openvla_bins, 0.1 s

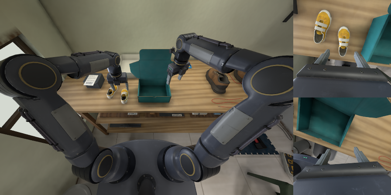R 169 -107 603, -1 58 82, 88 -38 28, 76. L -177 -62 669, 0 58 81, 100 -6 4, 80. Base. Camera 628, 0 -58 -82

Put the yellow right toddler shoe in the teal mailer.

134 122 130 129 120 117 161 128 129 135 128 127 127 185 128 128 128
